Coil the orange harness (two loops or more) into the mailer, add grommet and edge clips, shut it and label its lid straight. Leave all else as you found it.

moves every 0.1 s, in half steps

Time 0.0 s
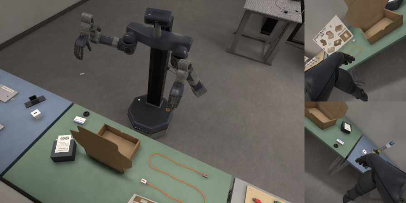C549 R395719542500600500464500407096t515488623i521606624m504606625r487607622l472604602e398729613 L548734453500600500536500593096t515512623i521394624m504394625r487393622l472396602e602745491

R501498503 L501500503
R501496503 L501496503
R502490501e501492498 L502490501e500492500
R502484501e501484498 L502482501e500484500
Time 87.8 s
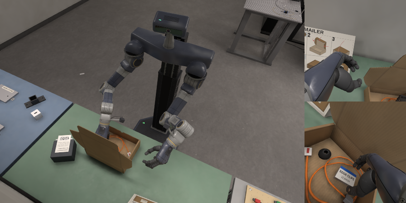C549 R447774396500600500476500403058t515510624i524583625m507583625r490540566l479539559e438756492 L509728352424564507510500600027t515474624i524432625m506432625r490460566l478461559e544752427

R477404524501508492500
R450406534500520481500e467464497
R428412543498528470500e466470512
R415420549491532465500e474484525
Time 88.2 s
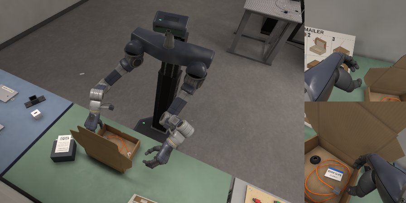C549 R435754404516599497461503408058t515510624i524583625m507583625r490540566l479539559e431749492 L509728352424564507510500600027t515474624i524432625m506432625r490460566l478461559e544752427

R408426547483532463500e480490529
R405428542479532461500
R400432531476532460500
R397436517470532458500
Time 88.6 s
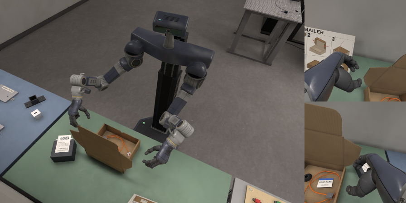C549 R414738411541587473441504420058t515510624i524583625m507583625r490540566l479539559e428748498 L509728353424564507510500600027t515474624i524432625m506432625r490460566l478461559e544752427

R395442504466528459500
R395446491460526463500
R419460489465520473500
R465482497
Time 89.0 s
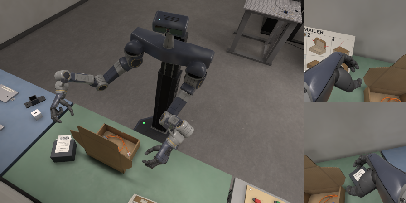C549 R395728408554564446429501430058t515510624i524583625m507583625r490540566l479539559e426746498 L509728353424564507510500600027t515474624i524432625m506432625r490460566l478461559e544752427

R496494499
R504498499499502502500
hold
R504500501
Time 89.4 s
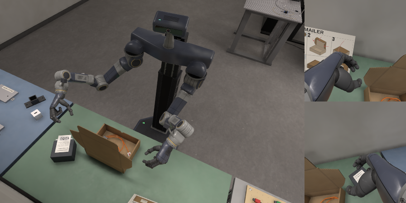C549 R395727408553564445428500430058t515510624i524583625m507583625r490540566l479539559e427746498 L509728353424564507510500600027t515474624i524432625m506432625r490460566l478461559e544752427

R505498485t500509500i500491500m500492500e495492496 L488498492
R510496453500498500500t500512500i500488500m500488500 L464496475
R516498436t500512500i500488500m500488500 L451496470
R523500438t500501500i500499500m500499500 L450502481500498500500
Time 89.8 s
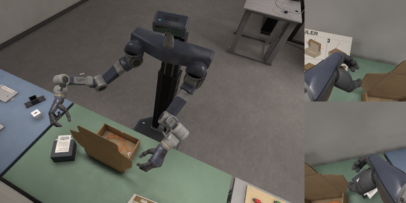C549 R397728398554564446429501429034t515522624i524571625m507571625r490540566l479539559e426743494 L501727348424564508510500600027t515474624i524432625m506432625r490460566l478461559e542749426

R531504453t500505499i500498499m500498499r500500499l500501499 L454506497
R540504469t500503500i500497500m500497500r500500501l500500501 L459506514
R545508480l500500501 L463508521
R546510482t500501500i500500501m499500500r500500501 L463510521
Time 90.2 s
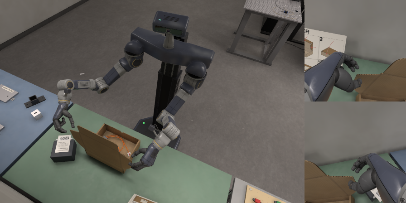C549 R405729391554565446429500430029t515524624i524569625m507569625r490540567l479539560e428745490 L491729350424564507509500600027t515474624i524432625m506432625r490460566l478461559e539750429

R545510480t500508498i500497499m500497499r500500498l500500498 L461510521
R545510480t500502500i500499500m500499500r500500499l500500499 L461510521
R537508485t500505499i500497499m500497499r500500498l500500499 L471508516
R519502494t500496501i500501501m500501501r500500501l500500501 L487504508
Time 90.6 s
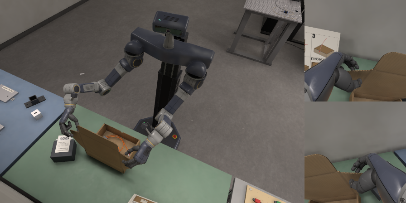C549 R413731387554565446429500430023t515529623i524567625m506567624r490540565l479539559e432748488 L484731353424564507509500600027t515474624i524432625m506432625r490460566l478461559e537752433

Rt500497501
hold
L504498501
hold
hold
L504498501
hold
L504498501
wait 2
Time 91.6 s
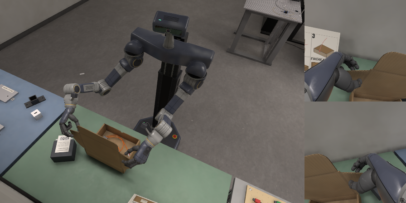C549 R413731387554564446429500430028t515526625i524568626m506568625r490540566l478539559e432748488 L484731353424564507509500600027t515474624i524432625m506432625r490460566l478461559e537752433

Rt500506500i500493500m500495500 Lt500495500i500505500m500504500
hold
Rt500506500i500493500m500495500 Li500505500m500504500
Rt500505500i500493500m500495500 Lt500496500i500505500m500504500
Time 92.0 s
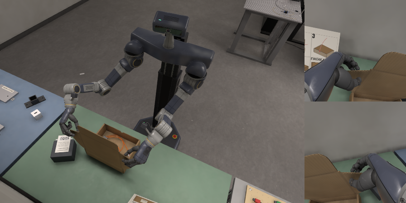C549 R413731387554564446429500430015t515532625i524561626m506563625r490540566l478539559e432748488 L484731353424564507509500600017t515470624i524437625m506437625r490460566l478461559e537752433

Rt500505500i500493500m500495500 Li500505500m500504500
Rt500505500i500493499m500494500 Lt500496500i500506500m500505500
Rt500505500i500493499m500494500 Lt500496500i500506500m500505500
Rt500505500m500494500 Lt500496500i500506500m500505500
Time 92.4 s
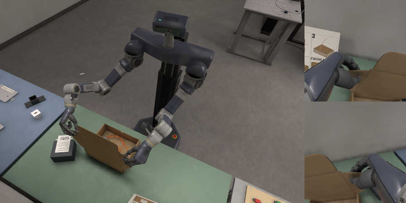C549 R413731387554564446429500430002t515537625i524552626m506556626r490540566l478539559e432748488 L484731353424564507509500600006t515465624i524445626m506442625r490460566l478461559e537752433

Rt500501500m500494500 Lt500496500i500506500m500501500
Rt501507497i499497499m500497498 Lt500496500m500499500
Rt502519493i497493497m499493495r500500497l501501498 Lt500496500
Rt503528487i496489494m499489492 Lt501491497i498506498m500506498r500500499
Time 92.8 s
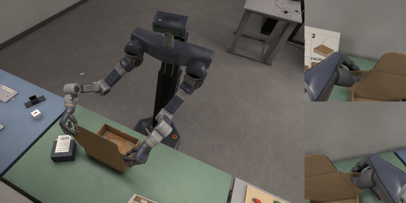C549 R413731387554564446429500430000t515539624i523551625m506554625r490540564l479539558e432748488 L484731353424564507509500600001t515462625i524448626m506442625r490460566l478461559e537752433

Rt504528487i497488494m499487493r500500497l501500497 Lt502482492i497512495m499511495r500500497l500500497
Ri497487494r500500497l500500498 Lt503474487i496516492m499514493l501500497
Rr500500497l500500498 Li496514493m499511494r500500497
Rr500500497l500500498 Lt503474488i494513494m499511495r500500497l501499498
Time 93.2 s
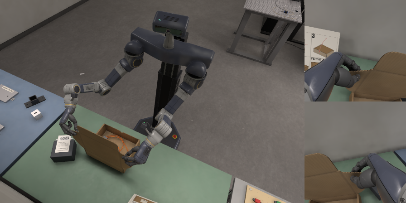C549 R413732387554564446429501430000t515540624i522551625m508554625r490540561l479540555e432748488 L484732353424564507509500600000t515460624i527450625m506446624r490460563l479461556e537752433

Rm497487493r500500497l500501498 Lr500500497l501499498
Li493514494r500500497l500500498
Ri498486494r500501498l500501498 Lt504474488r500500497l500500498
R502498505500508500500 L505498504500492500500
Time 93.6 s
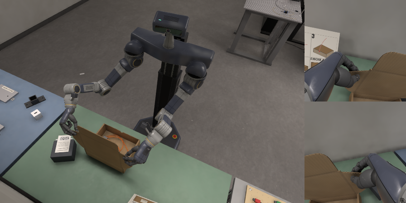C549 R413731387554564445429500430000t514540624i522551625m507554625r490541558l478541553e432748488 L483731354424564506508500600000t514460624i519449626m506446625r490460559l479460553e537752433

R506500508500522500500 L508500509500478500500i499516493r500499498l500499498
R509500511500534500500r499501498l500501498 L508500513500466500500
R513500513500538500500e516522510 L507500517500460500500
R514500513500540500500 L504498518500460500500i496514494m500512494r499499499l500499499
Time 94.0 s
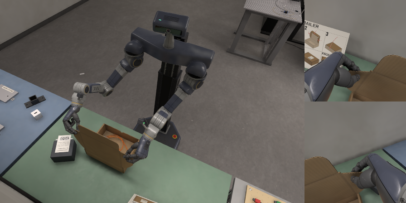C549 R414731388538564434413500450000t514540624i522550625m507555626r490542556l478542551e435753490 L484731356425564487483500599000t514460624i525451625m506445625r490459557l479459552e536755440

R515500512502538501500m498485492r500502499 L502498518500462500500
R516500508502538501500 L500498517500462500500
R519500506500538500500 L496500518500462500500m497513493r500499499
R521500507500538500500 L496500518500462500500
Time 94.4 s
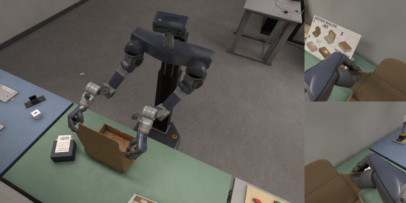C549 R416731390517564425403500477000t511540623i521550625m503556626r490543555l478542551e440756489 L485731358431564466455499590000t514460624i527451625m506444626r490458556l478458551e534757446

R521502505502538501500 L494500519498462499500
R522500503500532500500 L491498520498468499500t507474488m500514492r500499499
R524500504500520500500 L491498520498480499500
R527500503500508500500t509525489m502483490 L488500521498490499500
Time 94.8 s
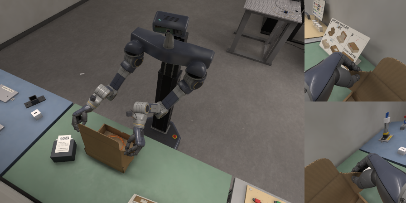C549 R418731392501564423400500498000t512541623i521551625m503556626r490543555l478542551e443757485 L484731361440564452438500578000t514460623i527451625m507445625r490457556l478458551e531756451

R530500500500504500500 L487500521500496500500t508474488i492514493
R530500498500504500500 L484500522500498500500
R531500496500502500500 L480500521500498500500i491517491
R532500494500502500500t505523489i498483492m498485492 L479502518498498499500
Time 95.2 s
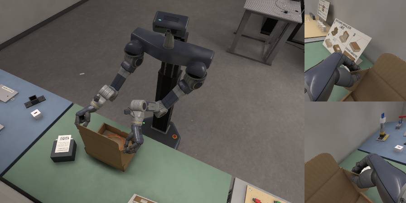C549 R422731392497563423400499503000t516541624i521554626m507553624r490543555l478542551e445758484 L483731364442563449434501575000t515459623i526448626m507446624r490457556l478458551e530756452

R530502491500502500500 L477500518497498501500
R532502494t503524489i499480491m498488494e504498495 L478502520499498502500
R534504501498496499500t502526488i502483492m498490494e505504504 L483504526497502501500t506476489i492521490m499511495
R536506506496496501500e509512510 L488506530497504501500i492521491m499509496
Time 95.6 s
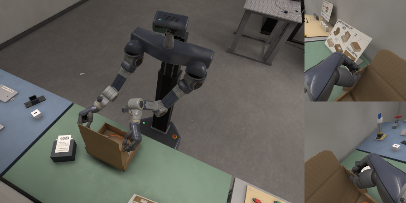C549 R425732393494562422400499507000t518540624i522555626m508553624r490543555l478542551e446758484 L481732367443561445432502573000t517460624i525445627m507448624r490457556l478458551e531757454

R538506507t500525489i498483493m497488494 L487508532497506501500
R537510509497492503500 L489510532497506501500i493525488
R536512512495492502500t498523489i496483493m497487493 L494516536497506503500t503476489i494523490
R537516517495490502500t498526488i492482493m497489494 L496520541495508502500t500476488i495522491m498511493
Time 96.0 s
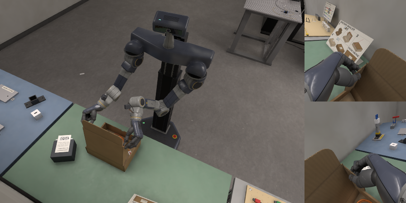C549 R428734398492559420400497508000t520541624i524556627m509554625r490543555l478542551e449762488 L483733372442557442431503572000t518459624i525443627m507446625r490457556l478458551e534760457

R538518519494490504500 L496524541496508501500
R536520519492492504500 L498526537497508501500
R532524517495492502500t500524488i498480492m498487493 L501528534497506503500
R530526517496492501500 L502530532497506503500
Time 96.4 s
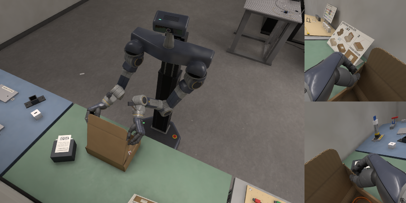C549 R431737405490554416400494508000t520542624i526556627m507553625r490543555l478542551e456769496 L485736379441553439431506572000t517458623i516443627m505445624r490457556l478458551e541766462

R531528515496492501500 L502534532497506501500i503523491m500513494
R533528514495492502500 L500536532497506501500
R534530512497490503500 L498536529497506503500t499478489i500522491
R533532509497490503500 L497534528497508503500t494477489i496521492m499510495
